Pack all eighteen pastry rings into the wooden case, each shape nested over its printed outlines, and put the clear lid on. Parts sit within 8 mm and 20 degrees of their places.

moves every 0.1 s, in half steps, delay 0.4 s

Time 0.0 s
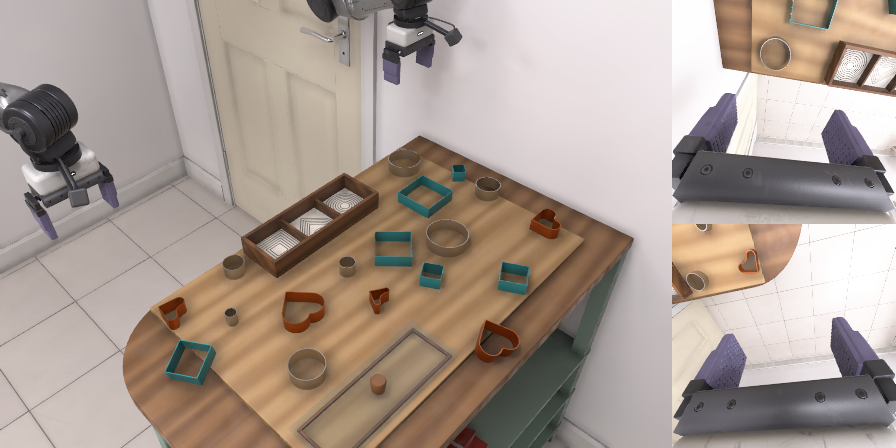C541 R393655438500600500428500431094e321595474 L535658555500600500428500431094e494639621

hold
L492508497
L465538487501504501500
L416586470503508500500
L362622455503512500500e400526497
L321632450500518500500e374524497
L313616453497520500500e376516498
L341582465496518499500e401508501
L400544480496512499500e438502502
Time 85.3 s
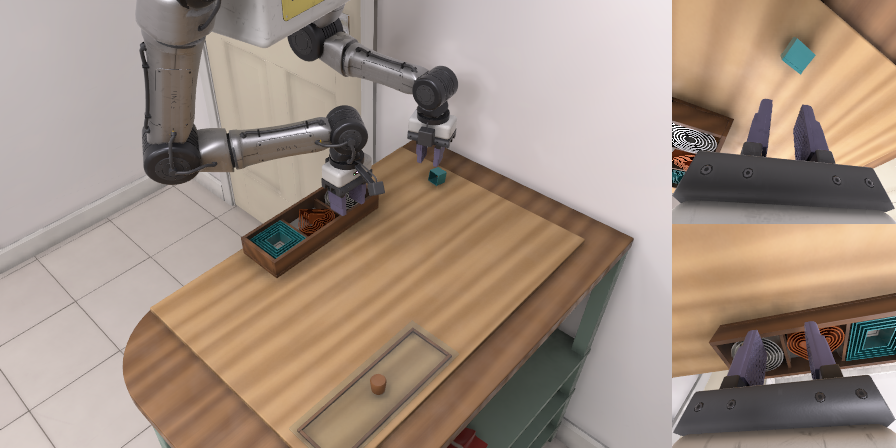C541 R500705499499600498428498431044e421655484 L547704537501600500589499454027e485649589

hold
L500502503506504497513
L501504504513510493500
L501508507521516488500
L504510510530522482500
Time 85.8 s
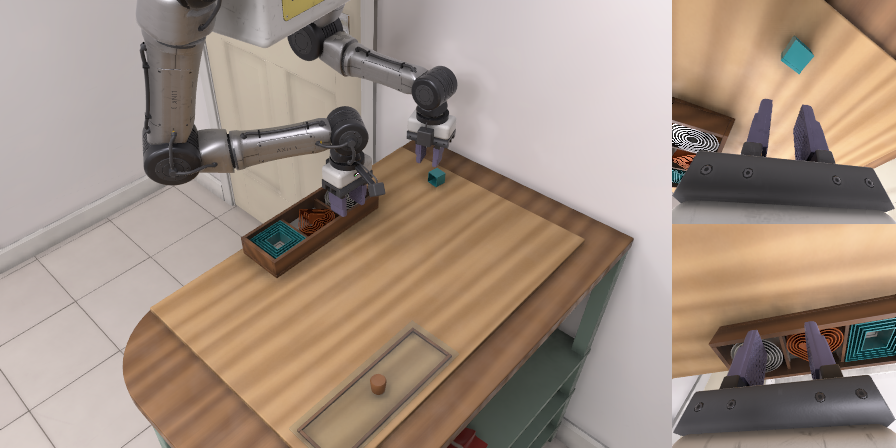C541 R500705499499600498428498431044e421655483 L547704537501600500589499454027e484649589

L504512513536528477500
L504514513539532471500
L504514513539532468500e517500517
L505512511534532467500
L508510509529528469500
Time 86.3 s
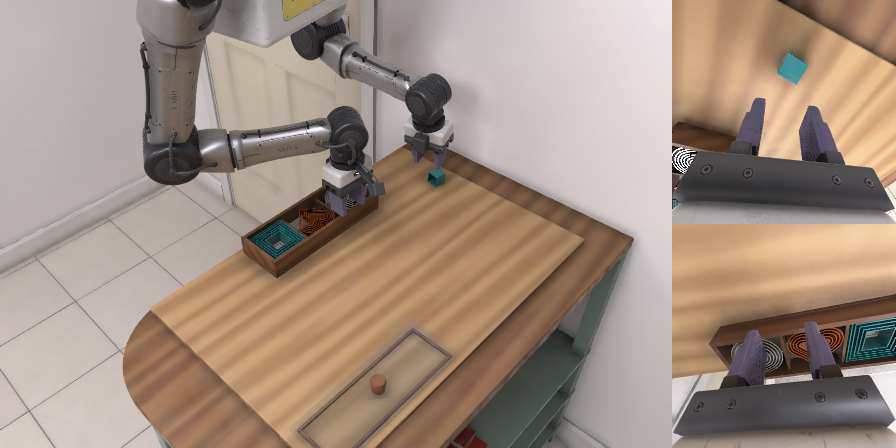C541 R500705500499600498428498431044e421655483 L548706539512598517582500443040e486650590

L506508506522522476500
L503506503514514483500
L501502501507508490500
L501502501
hold
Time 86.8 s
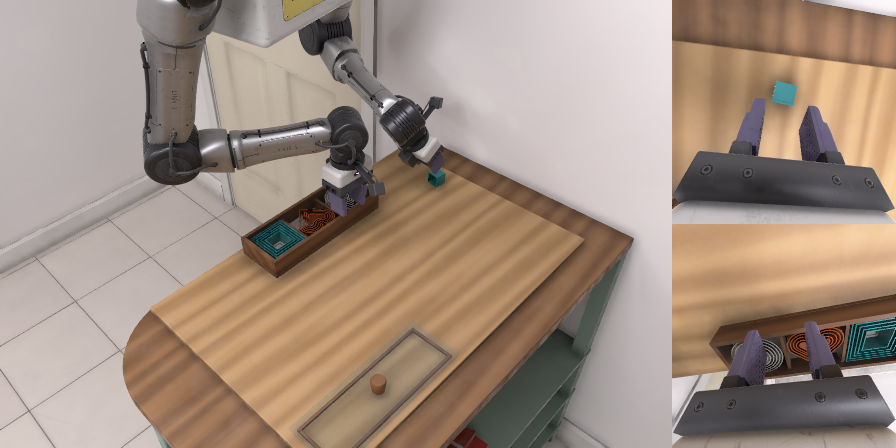C541 R500705500499600498428498431044e421655483 L549709542545582537564500423040e490650593

L500500500500500500500
hold
L500502500
L501516501500498500500
L503530503
L507540507
L511544509e518508496
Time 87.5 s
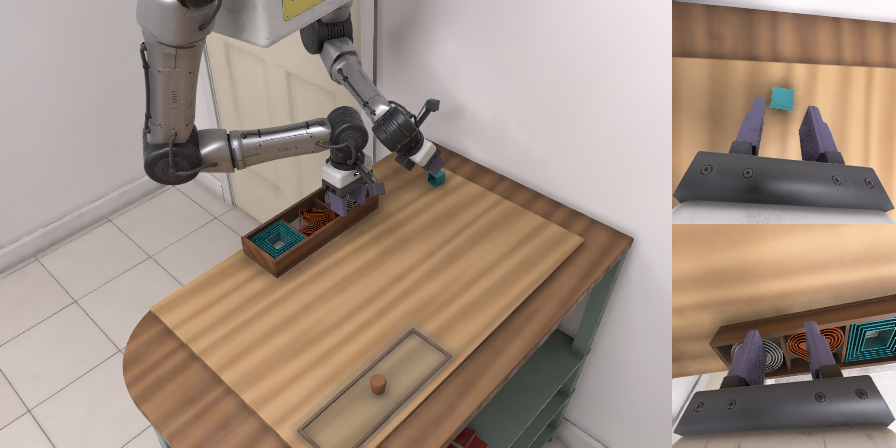C541 R500705500499600498428498431044e421655483 L550710542552577538559500420040e490650594

L514538512e521506499
L515528510
L511516509
L506510506500500500485
hold
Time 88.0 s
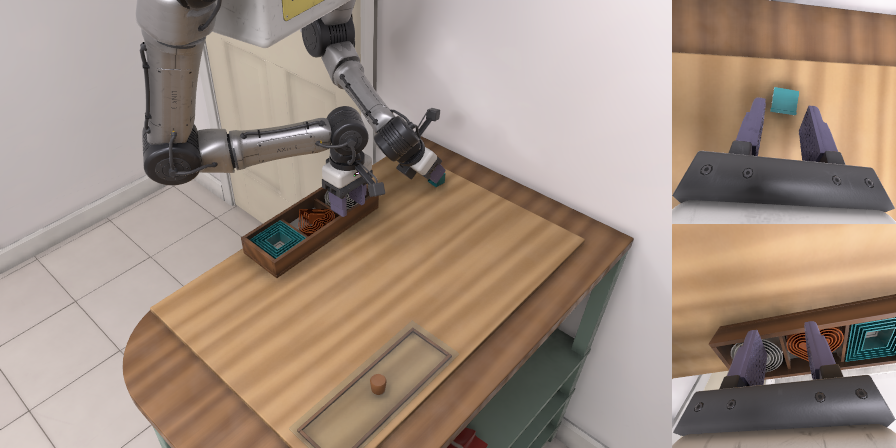C541 R500705500499600498428498431044e421655483 L551717543551577539560500420040e492651592

hold
hold
hold
hold
L500498500
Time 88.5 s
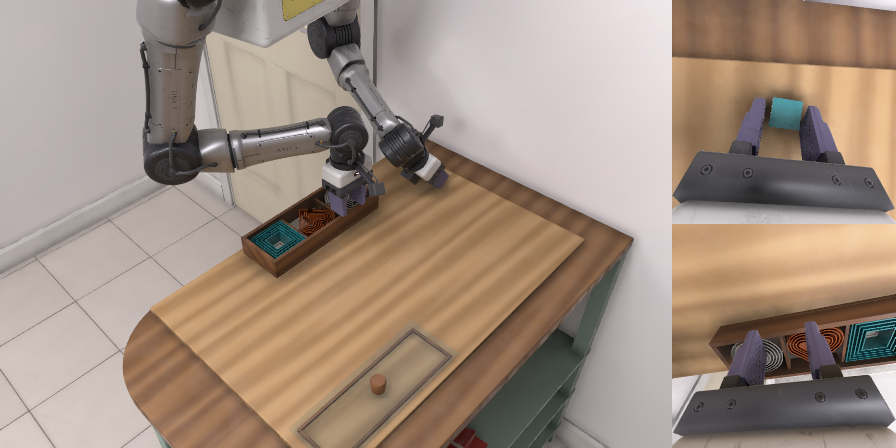C541 R500705500499600498428498431044e421655483 L553722545552576539560500420040e495652592

L500490500
L500478500500500500495
L500460500
L500448500
L499452499497496506500
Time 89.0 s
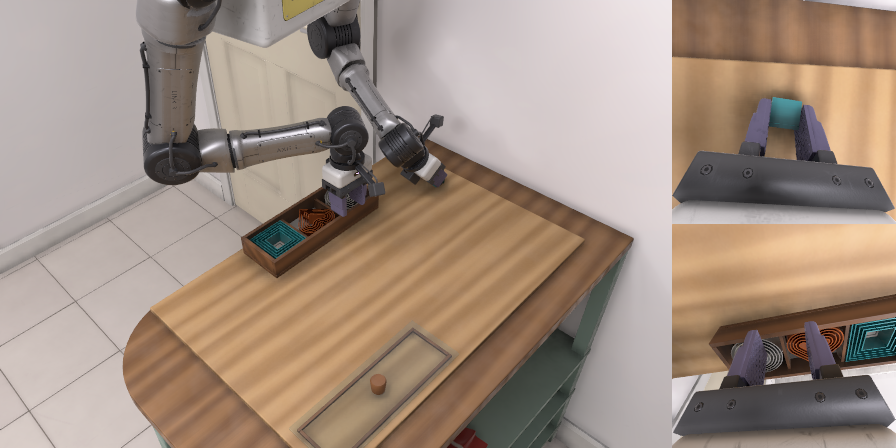C541 R500705500499600498428498431044e421655483 L553721545551576539560500420029e495652592

L496468496491494511500
L492484491484492521500e498498507
L489496491475488529500e501498507
L487502490468484536500e499498504
L485504487464482538500e496498501
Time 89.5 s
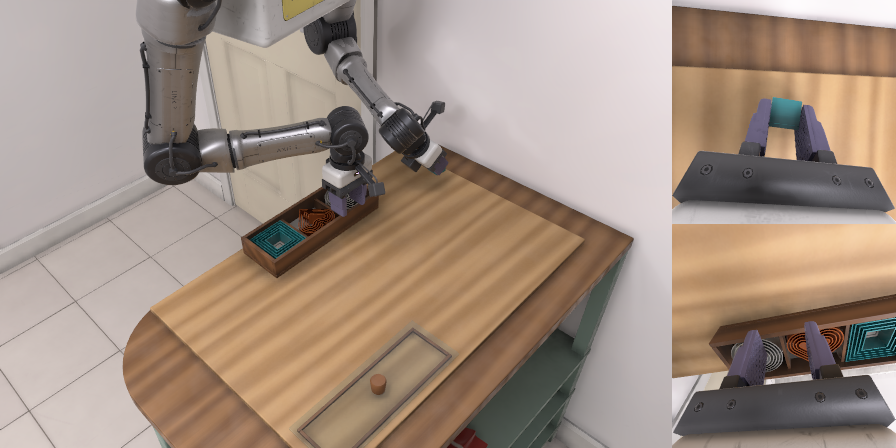C541 R500705500499600498428498431044e421655483 L553712545550578538561500421029e492650595

L483504483460482539500e497498503
L483502483460482539500e499498504
L483500483458482538500
L483498483457482536500
L483498483456482535500
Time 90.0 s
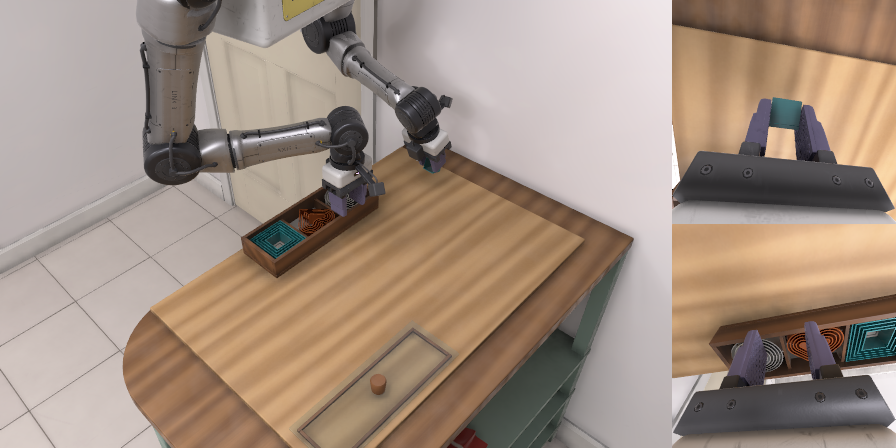C541 R500705500499600498428498431044e421655483 L550710542523595523570500428029e492649596

L486498483454482533500
L488498481454482530500
L486498480453482529500
L486496480451482527500
L489494483453482526500
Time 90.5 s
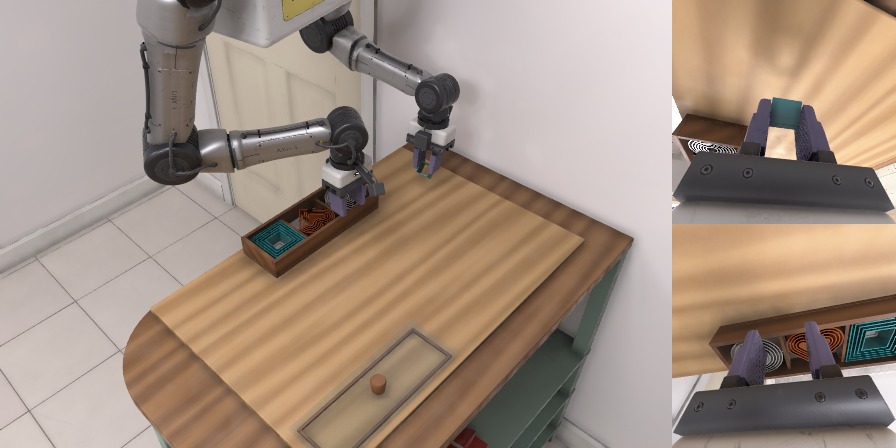C541 R500705500499600498428498431044e421655483 L546710538490599486580500440029e490648597

L492496486459484521500
L495496489466488516500
L496498493477492511500
L499502496487496507500
L497520497
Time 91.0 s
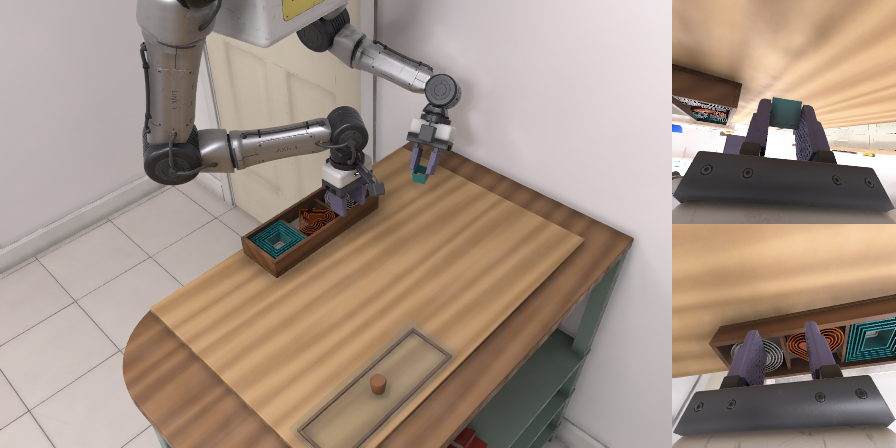C541 R500705500499600498428498431044e421655483 L543709533472579445589500454029e488648597

L499540499
L500546500
L500544500
L500534500
L500526500
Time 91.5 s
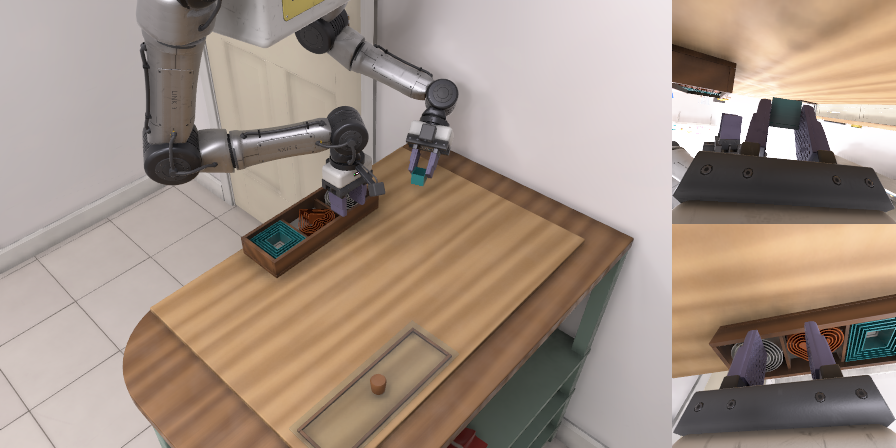C541 R500705500499600498428498431044e421655483 L542710531469564430592500460029e488648596

L500516500
L500510500499500499511
hold
hold
hold
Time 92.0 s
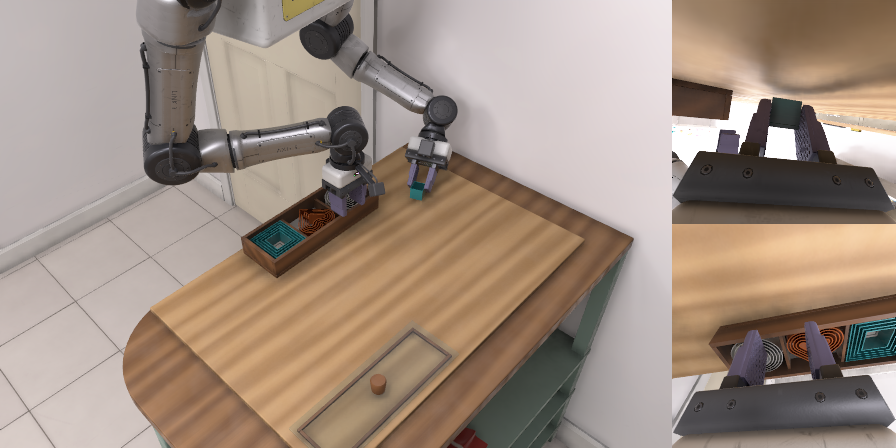C541 R500705500499600498428498431044e421655483 L542720531469564430592501460029e491650593

hold
L500490500
L500478500
L500464500
L499456501
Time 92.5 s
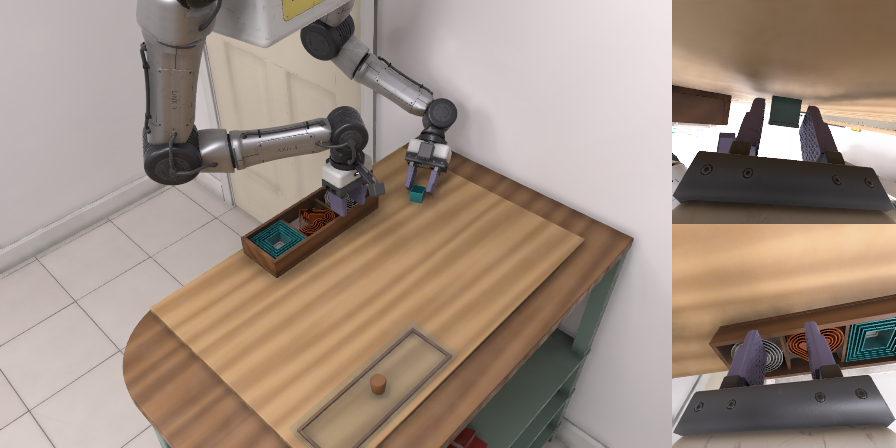C541 R500705500499600498428498431044e421655483 L542722531470564430592500460040e491651593

L499468501
hold
hold
L501500499
hold
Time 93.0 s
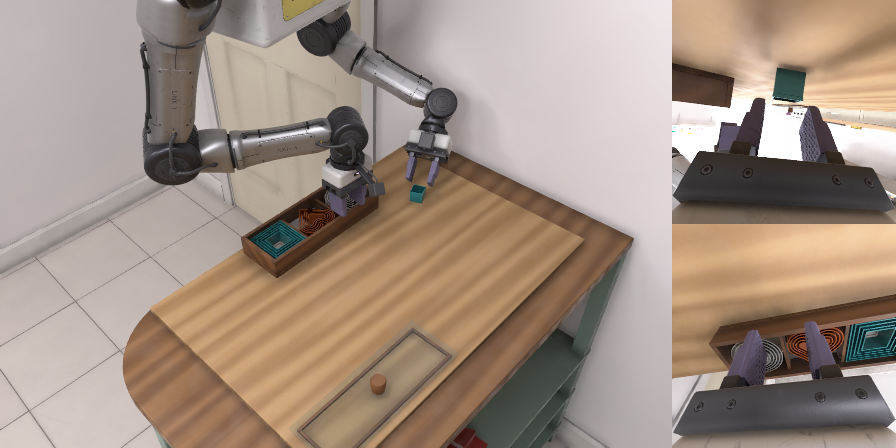C541 R500705500499600498428498431044e421655483 L541714531470564430592500460040e489649595

hold
L500486500
L500474500
L500478500
hold
hold
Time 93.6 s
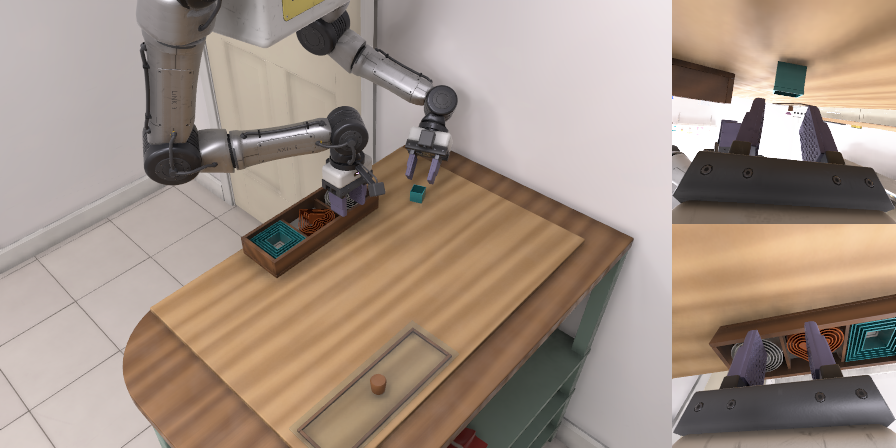C541 R500705500499600498428498431044e421655483 L541713531469564430592500460040e489649595

L500500500
L500498500503500500503
L500494500509500497500
L499490499516500493500
L499494499527500488500
L499500496540500484500
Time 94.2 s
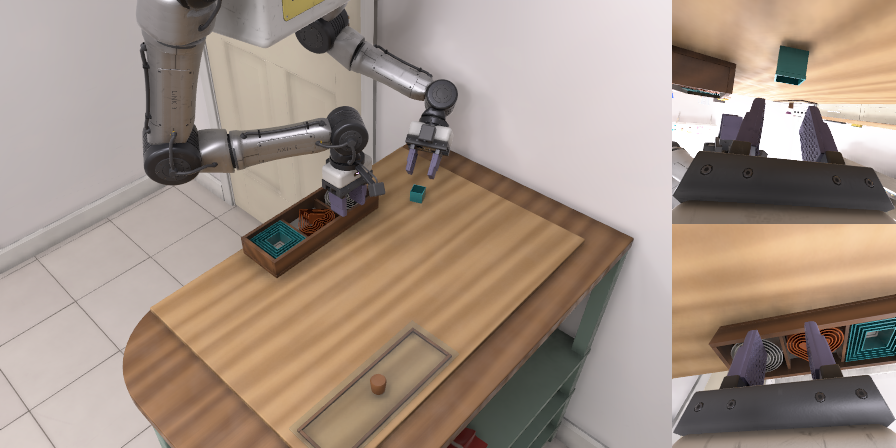C541 R500705500499600498428498431044e421655483 L541710531469564430592500460040e488648597

L499504496550500480500
L499506496554500475500
L499506499557500475500
L499504499557500475500
L501502499548500478500
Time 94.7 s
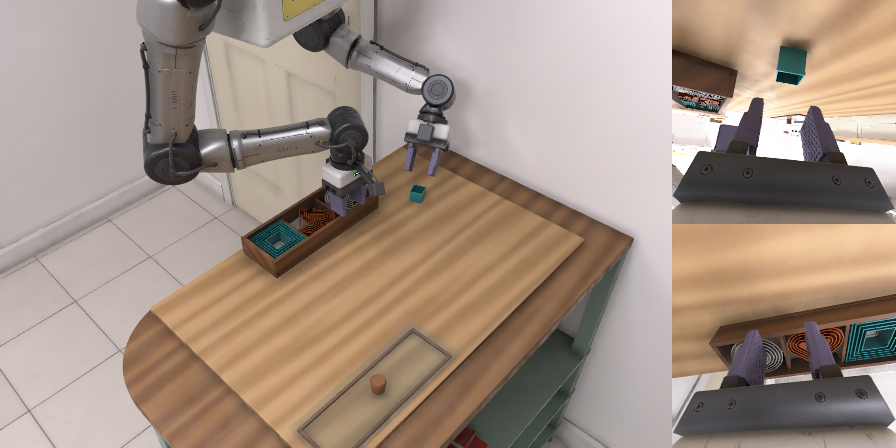C541 R500705500499600498428498431044e421655483 L541708531474576440592500460043e486647596

L501502499538500482500
L501502501526500489500
L500500500516500493500
L500500500
hold
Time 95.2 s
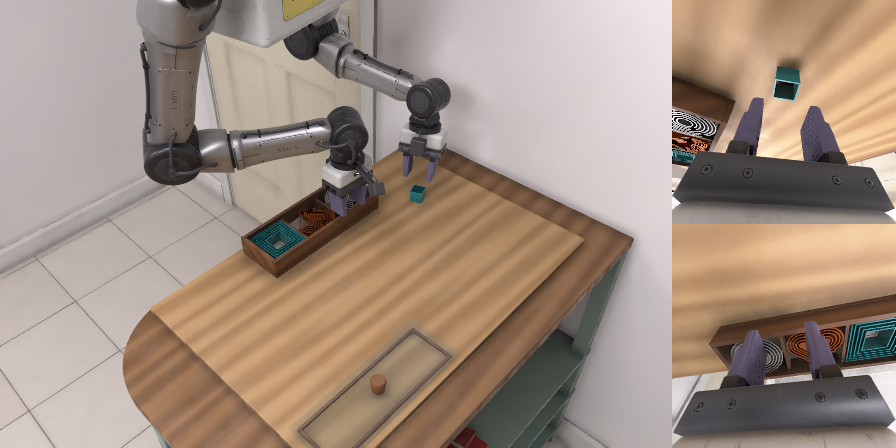C541 R500705499499600498428498431044e421655483 L541710530494599487592500460043e481649587

hold
hold
L500510500
L500520503
L501528501
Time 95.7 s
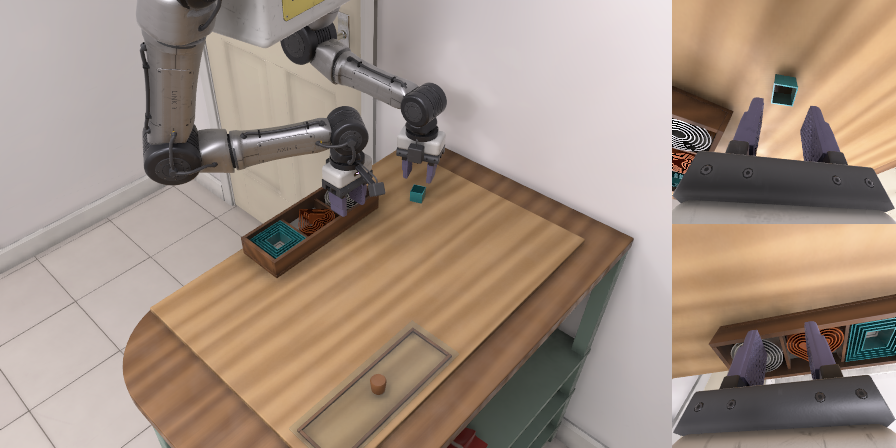C541 R500705500499600498428498431044e421655483 L541710530500600500592500460043e481650584

L500534500501500501500
L500534500
L500530500
L500520500
L500512500500500500483
hold
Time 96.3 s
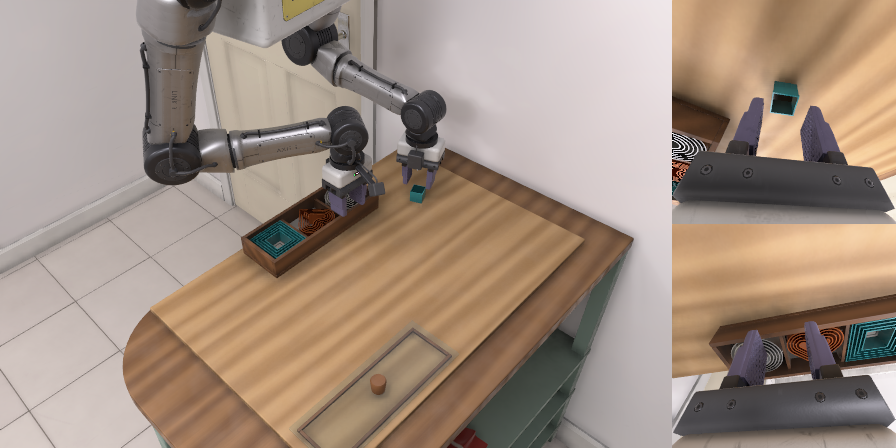C541 R500705500499600498428498431044e421655483 L541715530500600500592500460043e482650583

L500502500
hold
hold
hold
R500500497 L500498500
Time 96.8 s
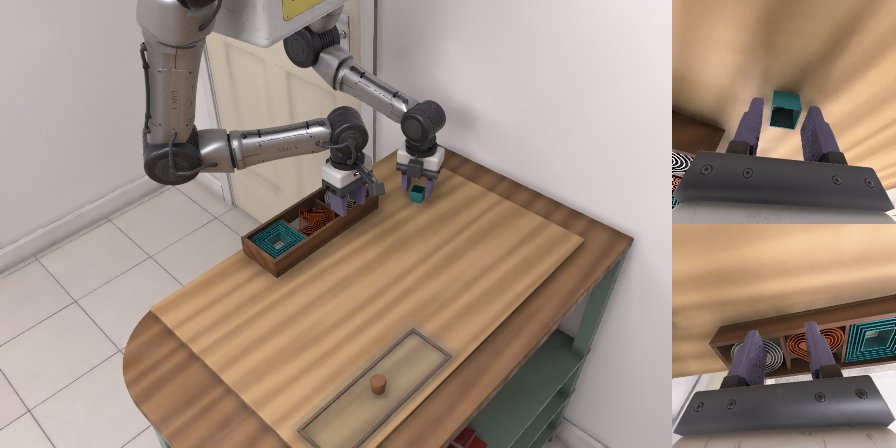C541 R500705500499600498428498431044e421655483 L541720530500600501592501460043e482651582

R502498487 L500488500
R502496473 L500476500
R505496451 L500460500
R507498432 L500448500e493494510
R510500415 L500444500e494494511
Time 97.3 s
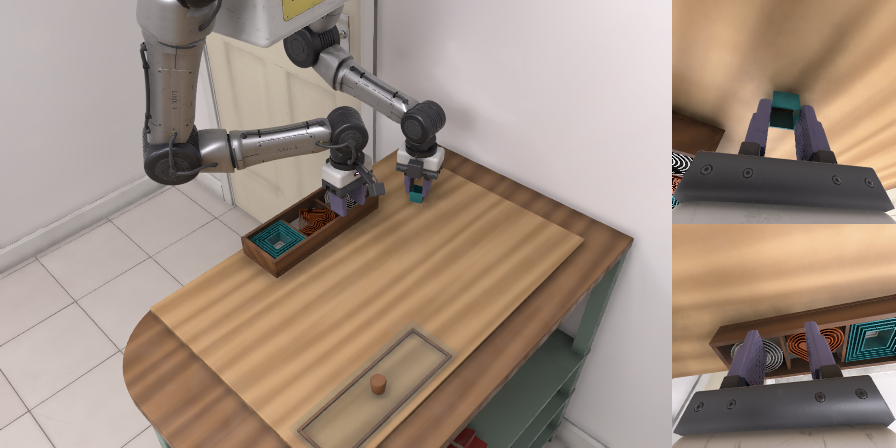C541 R500705499499600498428498431044e421655483 L541720530500600500592501460030e482651582

R510500407 L499450499500502500500
R509500403 L486468491500510500500
R509500403 L469484483500522500500
R509502403 L444492471500538500500
R509504403501500499500 L424494459500554500500
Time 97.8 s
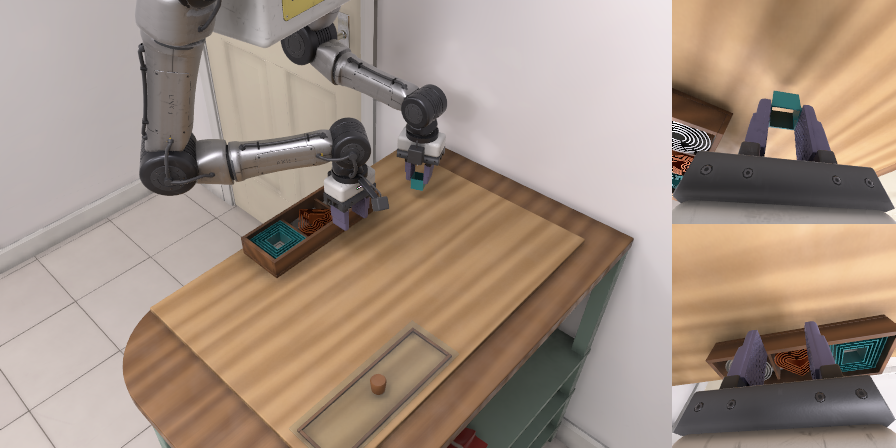C541 R502704486500600498428498431044e421656476 L541709530500600500592500460030e481650584

R509504403 L406496449500568500500e502494525
R509502403 L398496443500574500500e511498523
R511502403 L392496443499578501500
R511504403 L389498440499580501500
R509506403 L389500440499580501500
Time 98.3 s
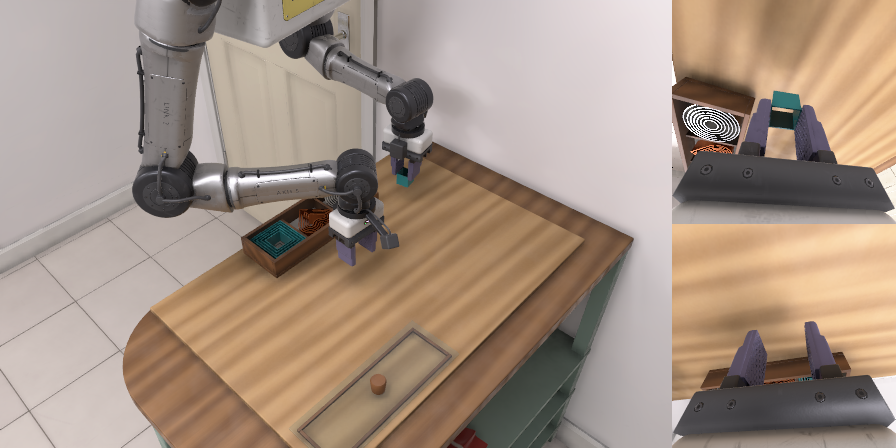C541 R504705461500600499428499431044e422657461 L531704525500600500578500438030e479648587

R509506403 L391500439501580501500e517516472
R509506403 L391502439501578501500e518520464
R511506403 L391502439499578501500e513520454
R510506404500498500500 L389504440499578501500e508518445
R509508405 L393504442501578501500e507516435
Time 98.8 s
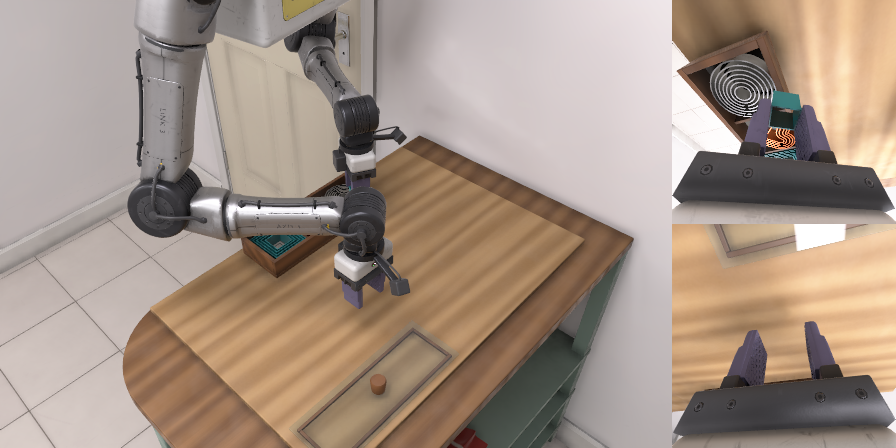C541 R506706435500600499428499431044e425656447 L503704510501600500520500402030e481648588

R507510418 L410506448501566501500
R505510436 L430508459499552501500
R505506462 L454506475499534501500
R503502477 L473504487501520501500
R502500490 L489500491
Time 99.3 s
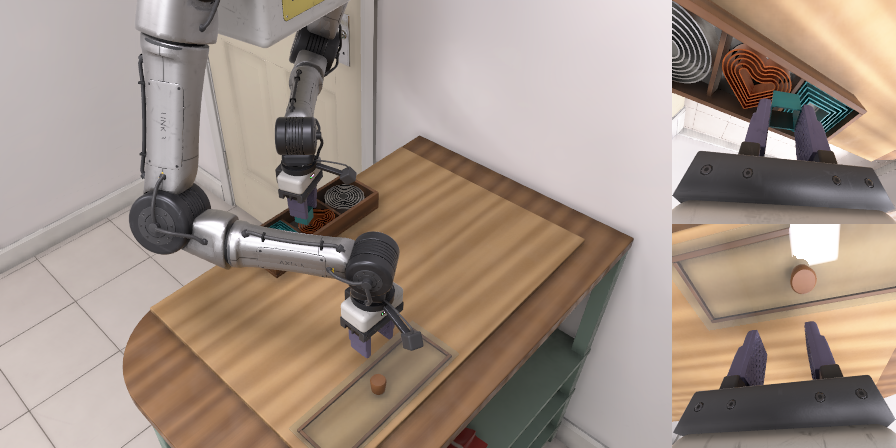C541 R509708410500600499428499430044e431653434 L474704495501600500451501413030e484653576

hold
hold
hold
R503512503501500499500 L499506501
R504524504 L500516503499502501500
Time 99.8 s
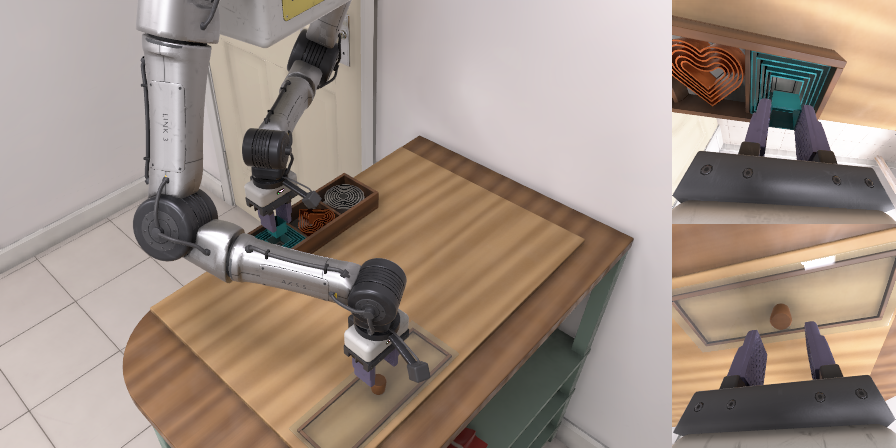C541 R510709400500600499428499430044e434652429 L463706488500600500429501430030e484654567

R504538504 L500530503
R504546501501498501500 L501540501
R501546499 L500542500
R501540499500500500500 L500538500
R500528503 L500526500
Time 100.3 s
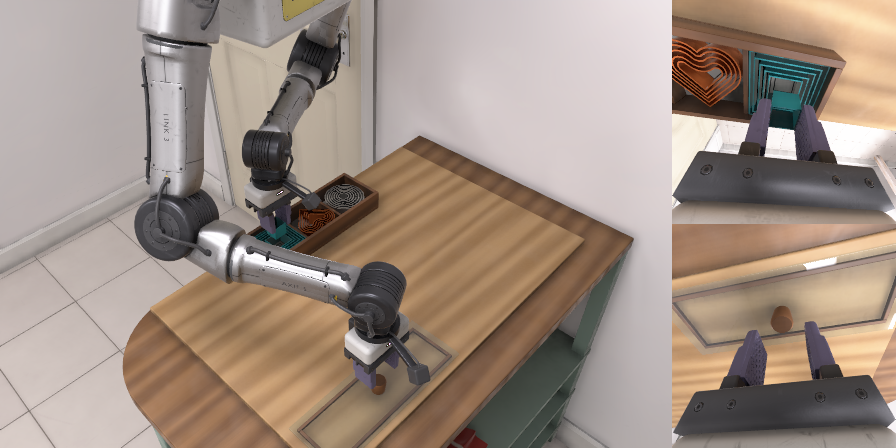C541 R510711400501600500428500430044e434652430 L463707489500600500428500430030e484654567

R500514503500500500470 L500514500499500499510
L501504499499500499507
hold
L500500500
hold
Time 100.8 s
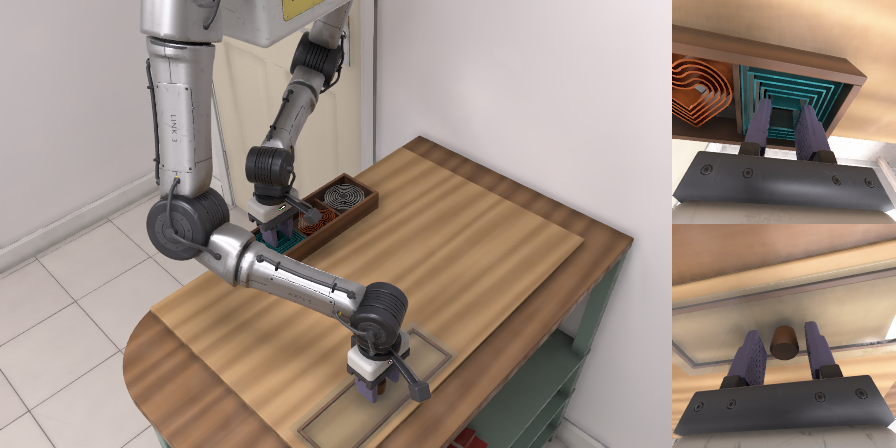C541 R511722401500600500429500430044e438653431 L463717489500600500428500430030e485655566

hold
L500498500
R500490500 L500488500
R500478500 L500476500
R500458500 L500460500e500498506
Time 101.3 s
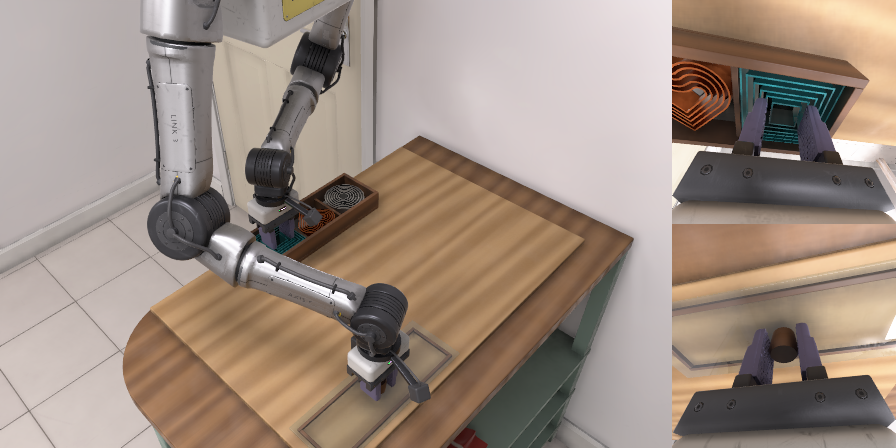C541 R510722401500600500429500430028e438653431 L463717489500600499428500430037e485655566

R499444499 L503448500e498498507
R501438499 L515452504500496500500e501500513
R501442501 L532466510501490501540
R498458516 L562480518503484500540
R491474534 L589490525501478499540
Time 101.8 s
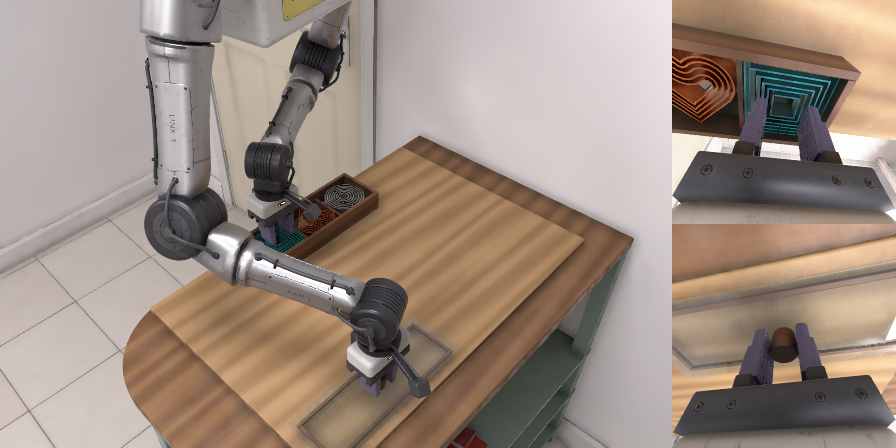C541 R510718401500600500429500430028e437653431 L463712489500600499428500431037e485654567

R482486565 L608496534500472500540
R474492592e457506539 L618498539500468500540
R468496614 L624498539500468500539
R464496624 L627498536500468497500e547504538
R463496628 L627500536500468497500
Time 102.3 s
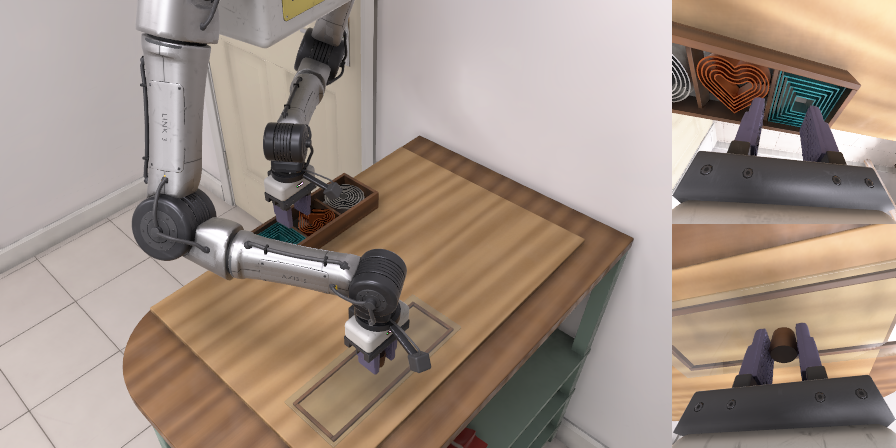C541 R509706404500600500429500430028e432652431 L475704492500600500436500423046e488655573

R464498630 L625502537500468500500
R464498630 L622502537500468500500
R464498630 L622502537500468500500
R461500629 L625504537501468499500
R463500628 L621506536501470499500e548502512
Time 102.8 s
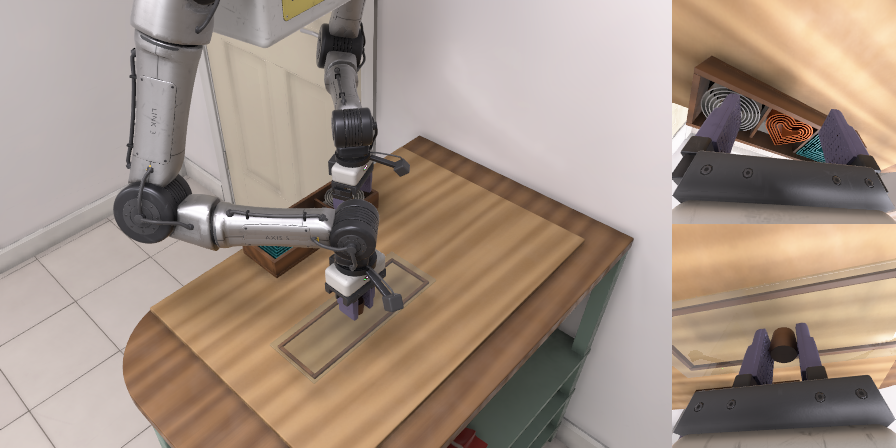C541 R501704432500600500429500430028e421654444 L507704502500600500460500408091e499656583

R464500630 L604508530500474500500
R464502630 L582508524499480499500
R461504629 L552506516499486499500
R461504627e473478567 L530504510501492499500
R469504608e481482555 L513500504
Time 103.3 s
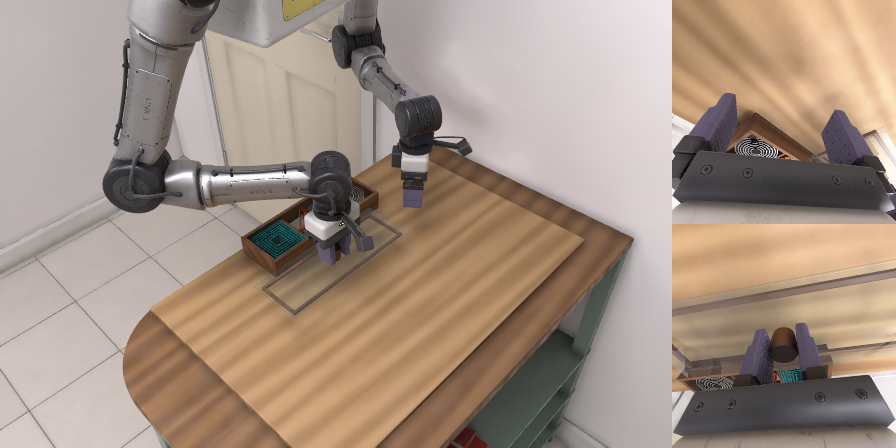C541 R492704466500600500429500430028e410653464 L538705511500600500488500401094e510656587

R477506583e488484542
R485506554e492490530
R491502531e494494517
R496498513e496498507
hold
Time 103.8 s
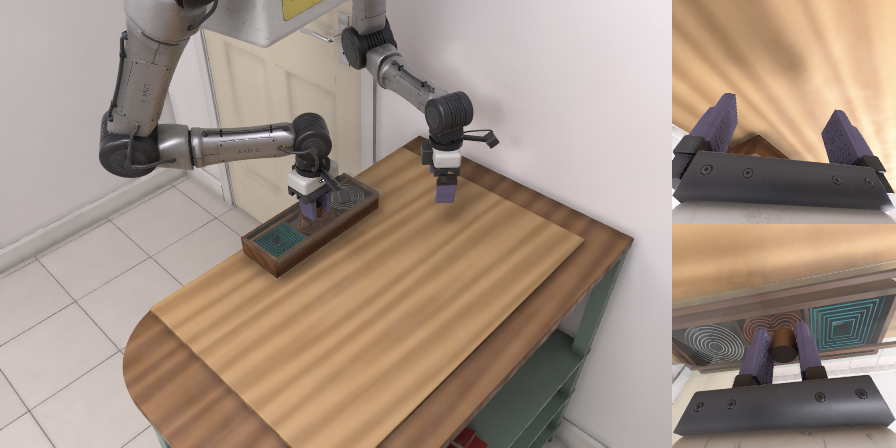C541 R483705498500600500429500430028e403648482 L552706515500600500499500400094e515656588

R500498500
hold
hold
hold
hold
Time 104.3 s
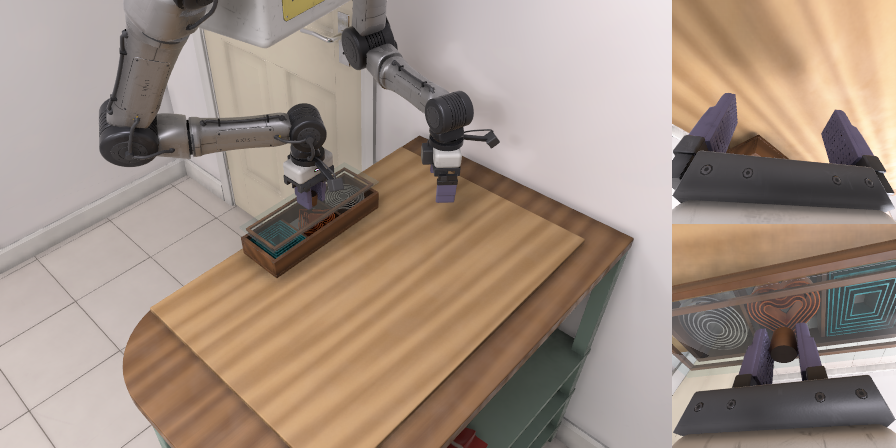C541 R481706506500600500429500430028e402646486 L552706515500600500499500400094e515656588

R501500499
hold
R501498499
hold
R500498500
R500502500
R499508501
R497514500
R497518500
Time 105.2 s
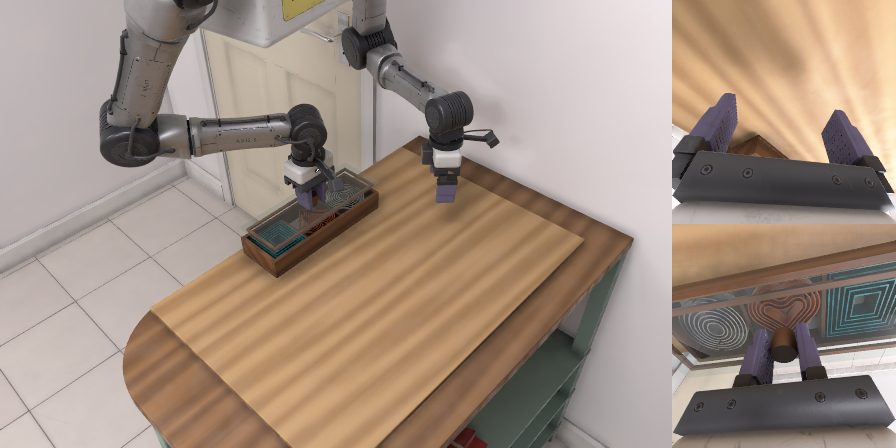C541 R481706506500600500429500430028e403647486 L552706515500600500499500400094e515656588

R500520500
R500516500
R500512500
R500508500
R500506500
